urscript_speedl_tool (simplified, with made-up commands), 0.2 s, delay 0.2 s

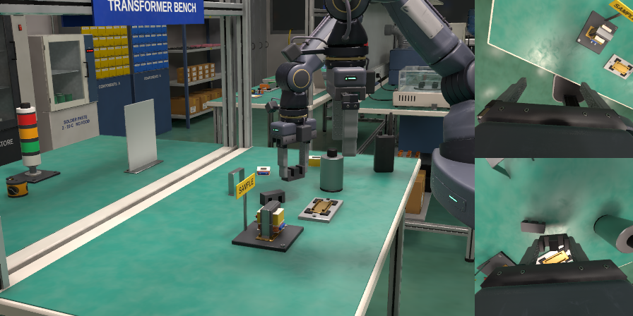R 128 349 1252, 0 100 0, 78 0 62, 56. L 170 191 860, 0 100 0, 4 0 100, 110. Base. Camera 429, -1 24 97, 100 2 0

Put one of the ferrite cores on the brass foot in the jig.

right: speedl(in_tool([-0.132, -0.028, 0.002, 0.00, 0.00, -0.69]), a=5)
right: rq_move(148)
left: speedl(in_tool([0.000, 0.000, 0.000, 0.00, 0.00, 0.00]), a=5)
left: rq_move(0)
set_base([0.000, 0.000, 0.00])
